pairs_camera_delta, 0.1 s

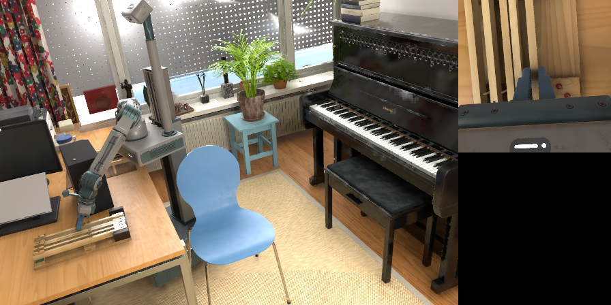R -657 321 1738, -35 90 25, -35 -38 86, 10. Base. Camera 1039, -12 -89 -44

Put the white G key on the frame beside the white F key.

position x=+1 y=+5 z=+2 grip=-10 | base forward=+0 left=+0 turn_left=+0.0
